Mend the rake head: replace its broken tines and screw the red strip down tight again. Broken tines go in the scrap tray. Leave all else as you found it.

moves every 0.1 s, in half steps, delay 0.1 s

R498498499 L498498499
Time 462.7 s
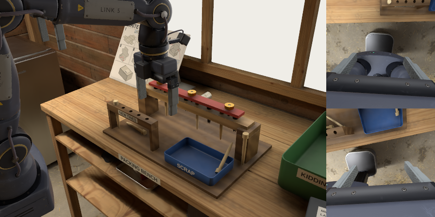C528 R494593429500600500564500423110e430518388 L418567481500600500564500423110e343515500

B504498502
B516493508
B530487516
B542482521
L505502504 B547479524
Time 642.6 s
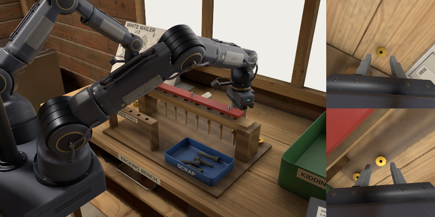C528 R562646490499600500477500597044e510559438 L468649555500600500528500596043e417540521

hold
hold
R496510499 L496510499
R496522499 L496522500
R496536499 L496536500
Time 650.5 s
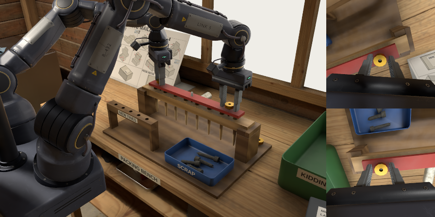C528 R549619470500600500435500576039e479531450 L495619522499600500474500597039e418553535

R496498499501454498500 L497498497500454500500
R496498499500404500500 L498498499500404500500
R498498499498386499500 L498498499500386500500e502490488
R497498501498380499500 L496498499500382500500
R497498501500382500500 L498498499500382500500
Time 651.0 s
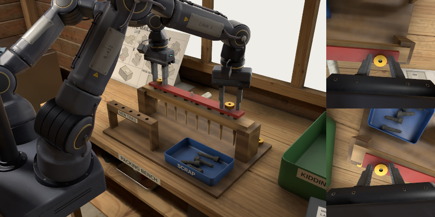C528 R549619470501600499402501519039e480530446 L495619522499600500420500561039e418551533

R498496499500384500500 L498498499500382500500
R498498499500382500500 L498498499500382500500
R496498500500382500500 L496498499500384500500
R496498499500384500500 L496500499500384500500
R496498499500384500500 L496498499500384500500
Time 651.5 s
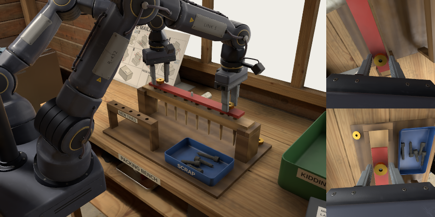C528 R549619470501600500440500420039e484530438 L495619522500600499410499455039e418546528

R498498499498380499500 L497498501500380500500
R497498501498384499500 L498498499500382500500e504494484
R497498501500384500500 L498498499500384500500
R496498499500384500500 L496498500500384500500
R496498499501384498500 L496498499500384500500
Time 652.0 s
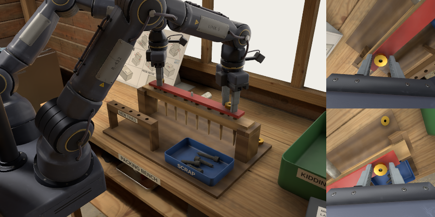C528 R550619470500600500546500411039e487531431 L495619522500600500502500400039e418542522

R496498500501382498500 L498498499500382500500
R497498501498382499500 L497498501498382499500
R498498499498382499500 L497498501498382499500
R497498501500382500500 L497500501500382500500
R496498499500384500500 L496500499500384500500
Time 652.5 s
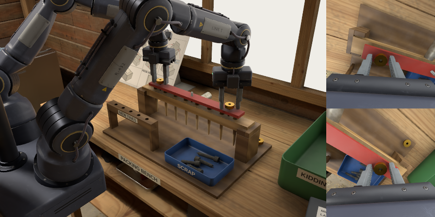C528 R549619470500600500600500503039e491532425 L495619522500600499591499459039e419539515

R496498499498384499500 L496498499500384500500
R496498500499384497500 L497498501500384500500
R497498501501384498500 L498500499500384500500
R498498499500380500483 L496498499500382500483
R498498499498382499500 L496498499500382500500
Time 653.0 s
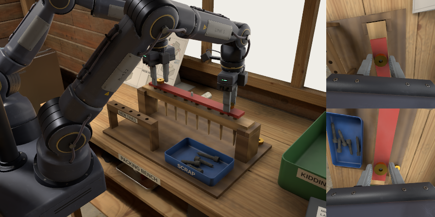C528 R549619470500600500530500595039e494535420 L495619522500600500569500572039e421537505

R496498500498392499478 L497498501500390500478
R496498500500432500500 L497498501500432500500
R496498499500474500500 L496498500500476500500
L496500499
hold
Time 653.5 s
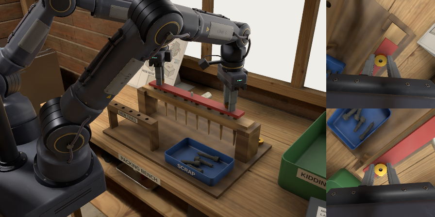C528 R549619470500600500478500598027e495536418 L495619522500600500523500597027e423537501

hold
R498498499500552500500 L496500499500550500500
R498498499500600500500 L496500499500600500500
R498498499502614501500 L496500500500616500500e492504540
R498498499502616501500 L496500500500616500500
R498498499500618500500 L496500500500616500500
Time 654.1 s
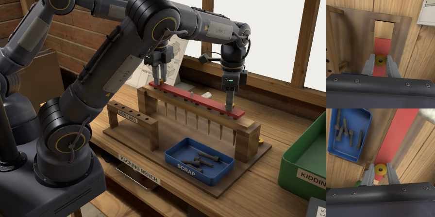C528 R549619470500600500537500593027e494534420 L495619522500600500575500567027e421537506

R498500499500620500500 L496500500500620500500
R498500499501618498500 L496500500500618500500
R498500499501620498500 L496500500500620500500
R498500499502618501500 L497500501498618499500
R498500499503616499500 L497500501498616499500
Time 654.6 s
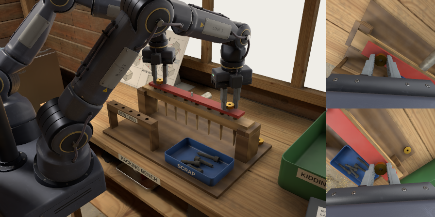C528 R549619470500600500600500507027e491532425 L495619522500600500592500462027e419539514

R498500499501620498500 L496500500498618499500
R498500499500618500500 L496500500500616500500
R498500499500620500500 L496500500500620500500
R498500499500616500500 L496500500498618499500
R498500499500618500500 L496500500498618499500
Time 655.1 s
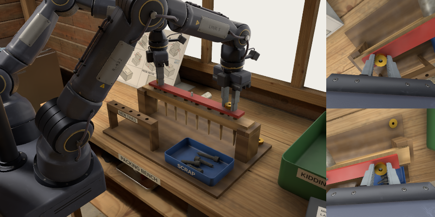C528 R549619470500600500550500413027e488531430 L495619522500600500507500400027e419542521

R498500499500616500500 L496500500500616500500
R498500499501620498500 L496500500500620500500
R498500499503618499500 L496500500500618500500e500520530
R498500499502616501500 L496500500500616500500
R498500499500620500500 L496500500498620499500
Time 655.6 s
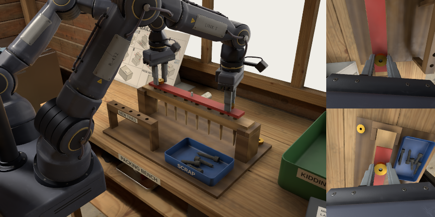C528 R549619470500600500445500417027e485530436 L495619522500600500413500450027e418546527

R498500499501616498500 L496500500500616500500
R498500499501618498500 L496500500500618500500
R498500499501618498500e485506539 L496500500500618500500
R498500499501618498512 L496500500500618500512
R498500499501618498500 L496500500500618500500
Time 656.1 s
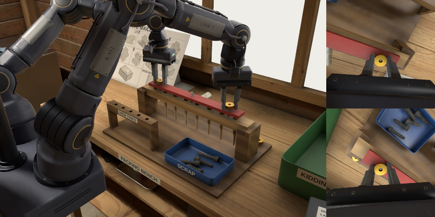C528 R549619470500600499401500515027e481530445 L495619522500600500418500557027e418550533

R498500499501608498500 L496500500500608500500
R498500499501566498500 L496500500500566500500
R498500499501518498500 L496500500500518500500
R496498499500454500500 L498498499498454499500
R496496500500404500500 L499498497500406500500e501494492
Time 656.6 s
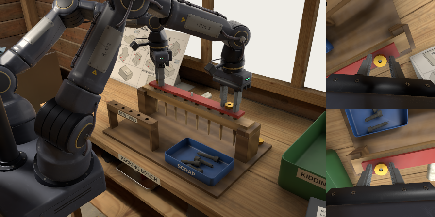C528 R549620470500600500433500574039e479531450 L495619522499600500472500596039e418552535

R498496499500384500500 L499498497500384500500
R498498499500382500500 L498498499500382500500
R498500499499380497500 L497498501500380500500
R498498499501384498500 L496498499500384500500
R496498500500382500500 L496498499500380500500
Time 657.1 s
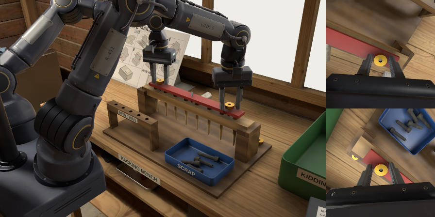C528 R550620470501600500401501486039e482530443 L495619522499600500405500532039e418549532

R496496500498382499500 L498498499500382500500
R496498500498380499500 L498500499500382500500
R498498499500384500500 L498498499500384500500
R498498499500382500500 L496498500499382502500
R498498499498384499500 L498498499500382500500e504494484
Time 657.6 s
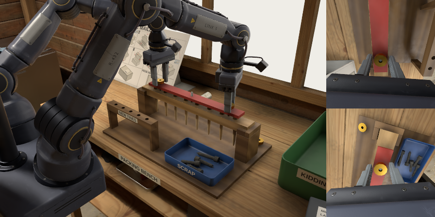C528 R549619470501600500480500402039e486530433 L495619522500600499439499421039e418543524

R497498501498382499500 L498498499500380500500
R496498500500380500500 L496498500500380500500
R496498499500382500500 L496498500500384500500
R496498499498384499500 L496498499500384500500
R497498501498384499500 L498498499500384500500
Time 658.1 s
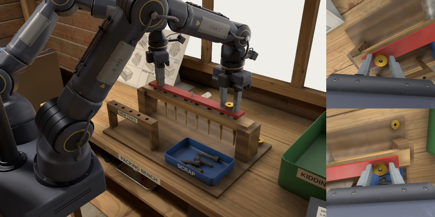C528 R549620470500600500573500432039e489531428 L495619522500600499535500407039e418541520

R497498501500382500500 L498498499500382500500
R496498499500384500500 L497498501500384500500
R496498499501382498500 L497498501500382500500
R497498501501382498500 L496500499500382500500
R498498499498384499500 L496500499500384500500
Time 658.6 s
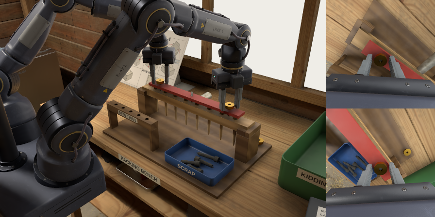C528 R549620470500600500593500536039e492533423 L495619522500600500600500491039e420538512

R498498499498384499500 L497498501500384500500
R496498500500380500483 L497498501500382500483
R496498500500382500500 L496498499500382500500
R496498499500392500478 L496500499500390500478
R498498499501434498500 L497500501500434500500
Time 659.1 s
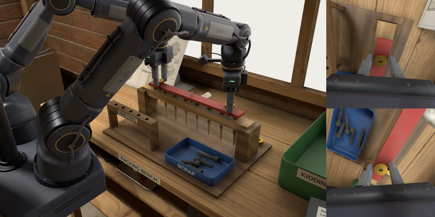C528 R549619470500600500508500600031e495535419 L495619522500600500551500586039e422537503

L497498501500478500500
hold
R498498499500500500500
hold
hold
R498498499500550500500 L496498500501550498500
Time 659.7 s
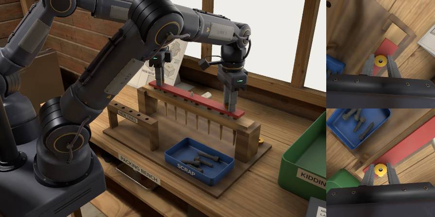C528 R549619470500600500478500598027e496536418 L495619522500600500523500597028e423537501

R498498499500600500500 L496498500501600498500
R498498499500620500500 L496498500500618500500e492504538
R498498499500618500500 L496498500500616500500
R498498499500616500500 L496498500500616500500
R498498499500620500500 L496498500500620500500
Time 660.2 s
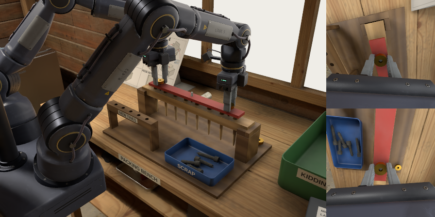C528 R549619470500600500565500576027e494534421 L495619522500600500592500539028e421537508

R498498499500618500500 L496498499501618498500
R498498499502618501500 L496498499501618498500
R498498499503620499500 L496498499500618500500
R498498499500618500500 L496498500498616499500
R498500499500620500500 L496498500498620499500
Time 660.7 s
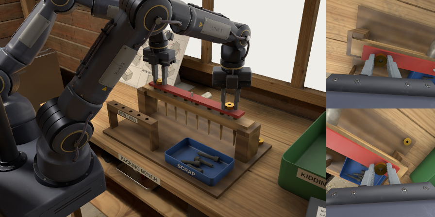C528 R549620470500600500597500474027e490532426 L495620522500600500575500434028e419539515

R498498499501616498500 L496498500500616500500
R498498499501616498500 L496498500500616500500
R498500499500620500500 L496498500500620500500
R498500499500620500500 L496498500500620500500e499520532
R498500499501620498500 L496498500500620500500
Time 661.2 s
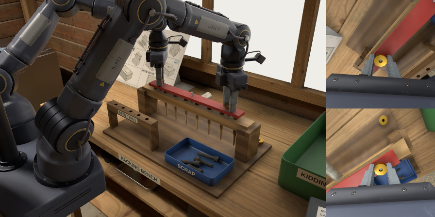C528 R549620470500600500518500402027e487530431 L495620522500600499473499404028e419542522

R498500499501616498500 L496498500500616500500
R498500499501618498500 L496498500498618499500
R498500499501618498500 L496498500498618499500
R498500499503616499500 L496498500500616500500
R498500499501620498500 L496498499501620498500
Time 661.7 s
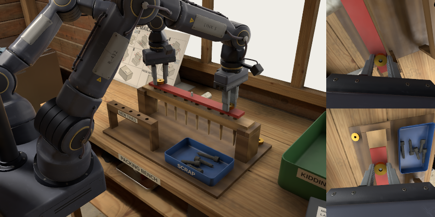C528 R549620470500600500420500441027e484530438 L495620522499600499402499482027e418547529

R498500499501618498500 L497498497500618500500
R498500499501616498500 L496498499500618500500
R498500499501616498512 L496498499500618500512
R498500499500618500500 L494498498500616500500e501524522
R498500499500610500500 L494498498498608499500
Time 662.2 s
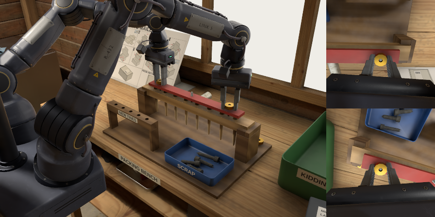C528 R549620470500600500412500547027e480530446 L495620522499600500441499581027e418551533

R498500499501566498500 L494498500498568499500
R496498499501516498500 L496500499500516500500
R496498499500454500500 L499500497500454500500
R498498499498404499500 L499500497500406500500
R498498499498386499500 L498498499500386500500
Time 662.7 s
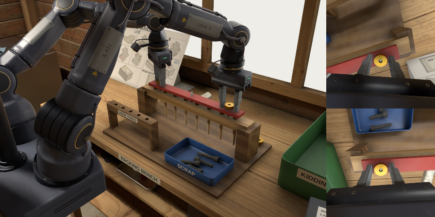C528 R549620470500600500420500560039e479531449 L495620522500600500455500589039e418553535

R496498500500380500500 L496498499500380500500
R497498501500382500500 L496498500500382500500
R498498499500382500500 L496498499500382500500
R498498499500384500500 L498498499500384500500
R496496499498382499500 L498498499500382500500e504490484
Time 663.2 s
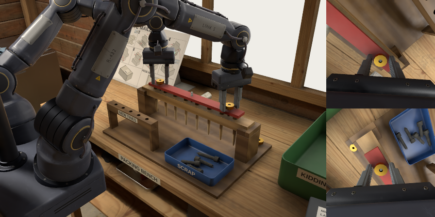C528 R549620470500600500411500454039e483530440 L495620522500600500400500498039e418548530

R496498499498382499500 L497498501500382500500
R496498500500380500500 L497498501500380500500
R498498499500384500500 L496498499500384500500
R498498499500382500500 L496498499500380500500
R497498501500384500500 L497500501499384502500
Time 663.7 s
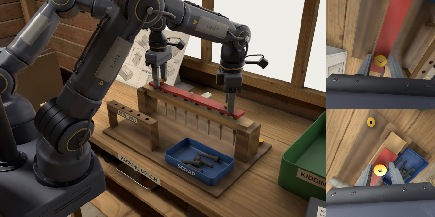C528 R550620470501600500503500400039e486530433 L495620522500600500459500409039e418544525

R496498500500382500500 L498498499499384502500
R496498500499382497500 L498498499500382500500
R496498499499384497500 L496498499501384498500
R497498501500382500500 L496498500500382500500
R497498501500382500500 L497498501500382500500e505496481
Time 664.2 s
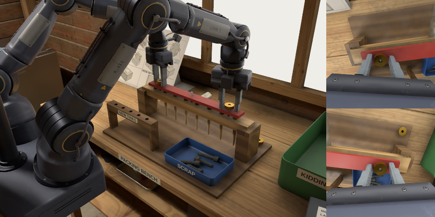C528 R549620470501600500591499459039e489531427 L495620522500600500563500423039e419540518

R498498499498382499500 L498500499500382500500
R496498499498384499500 L496498500500382500500
R496498500500380500500 L496498499500380500500
R496498500500384500500 L498498499500384500500
R498498499499382497500 L497500501500382500500
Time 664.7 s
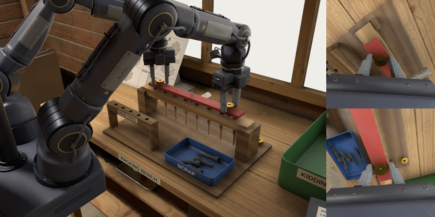C528 R549620470500600500577500564039e493533422 L495620522500600500597500523039e420538511

R498498499499380497483 L497498501500380500483
R496498500500380500500 L496498499500382500500
R496498500500390500478 L496498499500390500478
R498498499500432500500 L497500501500430500500
R498498499500476500500
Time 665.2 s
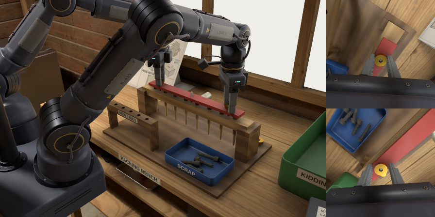C528 R549620470500600500483500599034e496536418 L495619522500600500528500596027e422537502

hold
hold
hold
R498498499500550500500 L496500500500550500500
R498498499500600500500 L496500500500600500500
R498498499500618500500 L496500500500618500500
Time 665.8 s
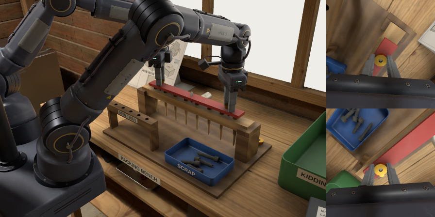C528 R549620470500600500492500600027e496536418 L495620522500600500538500593027e422537503

R498498499500620500500 L496500500501618498500
R498498499500620500500 L496500500501618498500
R498498499500620500500 L497500501500618500500
R498498499502620501500 L497500501500618500500
R498498499502618501500 L497500501501616498500e494510538
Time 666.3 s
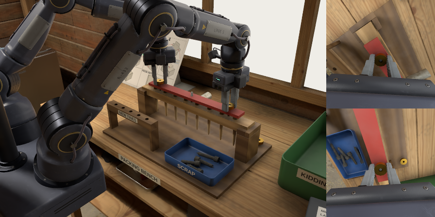C528 R549620470500600500587500550027e493533423 L495620522500600500600500506027e420538510

R498498499502618501500 L497500501499618497500
R498498499500616500500 L497500501498616499500
R498498499500618500500 L498500499498616499500
R498498499502618501500 L498500499499618497500
R498498499503620499500 L498500499499620497500
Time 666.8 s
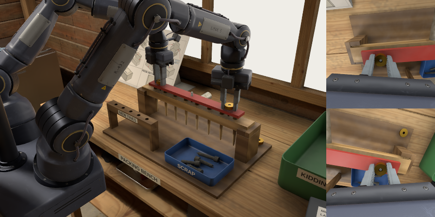C528 R549620470500600500583499445027e490531428 L495620522500600499550500414027e419541519

R498498499502616501500 L496500499498616499500
R498498499502618501500 L496500499498618499500
R498498499503616499500 L496500499498618499500
R498498499503618499500 L496500499498618499500
R498498499503618499500 L496500499498616499500
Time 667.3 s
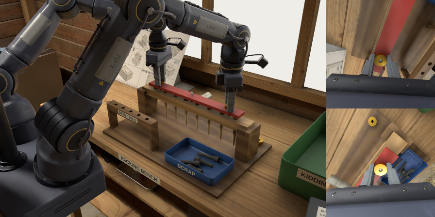C528 R549620470501600500486500401027e486530434 L495620522499600500443500418027e418544525

R498498499503616499500 L496500499498616499500
R498498499503618499500 L496500499498620499500
R498498499503618499500 L496500499500618500500e501524526
R498498499501618498500e486504538 L496500499500618500500
R498498499501616498500 L496500499498616499500
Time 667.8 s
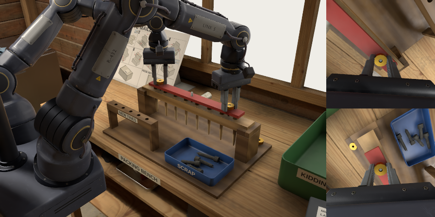C528 R549620470500600500405500470027e483530441 L495620522500600500401500516027e418549531

R498498499501616498512 L496500500500616500512
R498498499501616498500 L496500500500616500500
R498498499501608498500 L496500500498608499500
R498498499501568498500 L498500499498568499500
R498498499501518498500 L498498499500518500500
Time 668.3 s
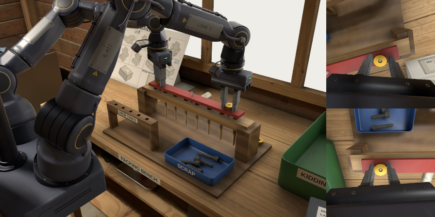C528 R549620470500600500429500570031e479531450 L495620522500600500468500595039e418553536

R498500499500456500500 L498498499500456500500
R498498499498408499500 L498498499500410500500
R498498499498390499500 L496498499500390500500
R496498499500386500500 L496498499500386500500e503490486
R496498499500386500500 L498498499500386500500
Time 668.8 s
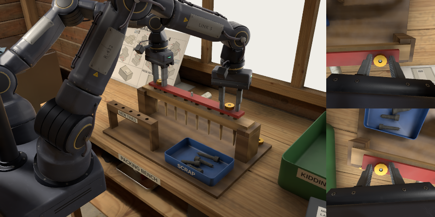C528 R550620470501600499405501532039e481531446 L495620522500600500430500571039e418551534

R496498500500388500500 L498498499500388500500
R497498501500388500500 L498498499500388500500
R498498499500388500500 L496498500499388502500
R498498499498386499500 L496498499500388500500
R496498499498388499500 L498498499500388500500
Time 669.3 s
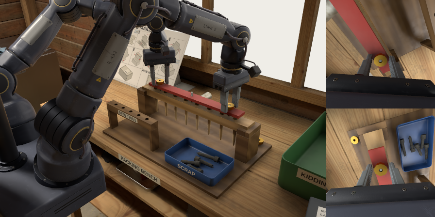C528 R549620470500600500427500432039e484530438 L495620522499600499404499472039e418547529

R496496500500386500500 L498498499500384500500
R497498501500386500500 L497498501500386500500
R498498499500384500500 L496500500500386500500e503492486
R496498499500388500500 L496500499500388500500
R496498500499388497500 L498498499500388500500
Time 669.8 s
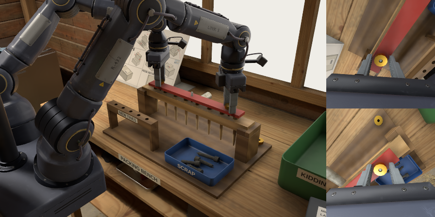C528 R549620470500600500526500404039e488531431 L495620522500600499479499402039e418543523

R496498500499388497500 L498498499500388500500
R498498499500388500500 L496498500500388500500
R498498499500386500500 L496498500498386499500
R498498499498386499500 L498498499498386499500
R496498500498386499483 L497498501500386500483
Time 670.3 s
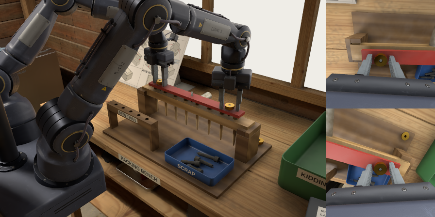C528 R550620470501600501597500476039e490532426 L495620522500600499576499435039e419540517

R497498501500388500500 L497498501500388500500
R498498499500396500478 L496498499500398500478
R496498500500434500500 L496500499500436500500
R496498500 L496500499500476500500
hold
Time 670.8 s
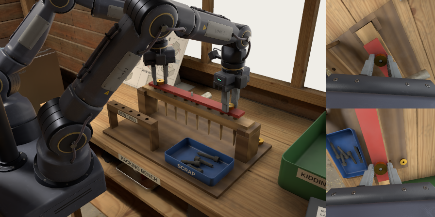C528 R550620470500600500577500563029e493534422 L495620522501600500598499521029e420538510

R496498500500500500500
hold
hold
R496498500500548500500 L496500499500548500500
R496498500500596500500 L496500499500596500500
R496498500500610500500 L496500499500612500500
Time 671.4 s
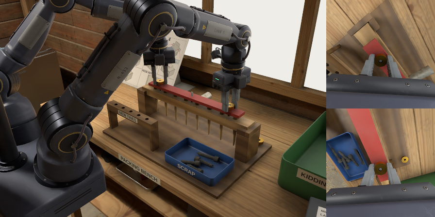C528 R550620470500600500590500544028e493533422 L495620522501600500600499499028e420538511

R497498501500612500500 L496500499500616500500
R497498501500614500500 L496500499500616500500
R497498501502614501500 L496500499500616500500e498516535
R497498501503612499500 L496500499500614500500
R499498502502612501500 L496500499500614500500
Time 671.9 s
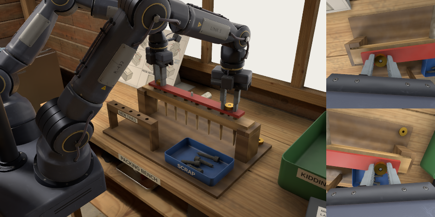C528 R549620470500600500582500442028e490532427 L495620522500600500547499412028e419540518

R500498500502614501500 L496500499500614500500
R500498500500616500500 L496500500500616500500
R500498500501614498500 L496500500500616500500
R501498498501610498500 L496500500500612500500
R499498497501614498500 L496500500500614500500
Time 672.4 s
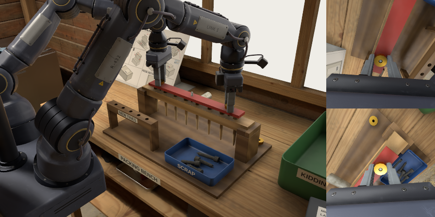C528 R549620470500600500489500401028e487530433 L495620522500600499444499417028e418544525

R499498497501614498500 L496500500500614500500
R499498497500612500500 L496500500500612500500
R499498497500608500500 L496500500500608500500
R499498497501582498500 L496500499500582500500
R499498497501554498500 L496500499500554500500
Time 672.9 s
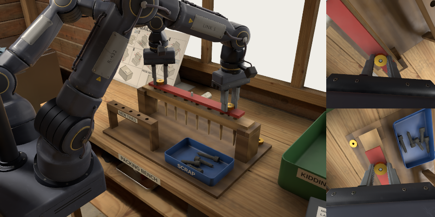C528 R549620470500600500410500457028e484530440 L495620522499600500400500504027e418548530

R498498499500476500500 L498498499500476500500
hold
hold
hold
hold
R498498499500522500500 L498498499500522500500
